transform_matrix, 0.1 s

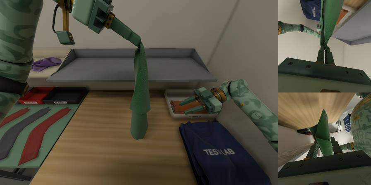R 424 -210 283, -10 90 -43, -99 -11 1, 41. L 413 10 563, 12 -81 -57, 99 11 6, 5. Base. Head 0 40. Camera 142 0 611, 76 0 -64, 0 -100 0
right matrix: 0.041 -0.994 -0.104 0.424 -0.429 -0.112 0.896 -0.210 -0.902 0.008 -0.431 0.283; gripper: 0.041
left matrix: -0.010 0.992 0.125 0.413 0.572 0.108 -0.813 0.010 -0.820 0.063 -0.569 0.563; gripper: 0.005
base: 0.000 0.000 0.000
head: -0.001 0.699

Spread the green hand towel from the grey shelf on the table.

left matrix: -0.010 0.992 0.124 0.413 0.572 0.108 -0.813 0.010 -0.820 0.063 -0.568 0.563; gripper: 0.007
